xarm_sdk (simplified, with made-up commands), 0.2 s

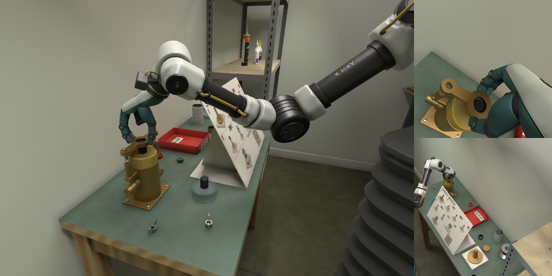R 547 -476 184, 0 0 -100, 73 -69 0, 44, tips 15 17 124, 24 76 126, 7 77 125, -10 43 56, -22 42 51. Base. Camera 608 93 434, -37 -83 -41, -91 40 1
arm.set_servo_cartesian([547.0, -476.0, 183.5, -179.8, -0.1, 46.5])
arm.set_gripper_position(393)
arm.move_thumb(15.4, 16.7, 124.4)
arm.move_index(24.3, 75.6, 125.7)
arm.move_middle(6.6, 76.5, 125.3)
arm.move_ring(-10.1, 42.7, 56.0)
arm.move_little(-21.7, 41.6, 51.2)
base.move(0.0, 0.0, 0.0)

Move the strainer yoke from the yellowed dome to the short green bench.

arm.set_servo_cartesian([546.5, -476.1, 206.5, -179.7, -0.1, 46.6])
arm.set_gripper_position(262)
arm.move_thumb(16.2, 36.3, 120.4)
arm.move_index(23.4, 67.0, 124.5)
arm.move_middle(6.4, 66.7, 122.8)
arm.move_ring(-10.1, 43.3, 55.6)
arm.move_little(-21.3, 41.5, 51.2)
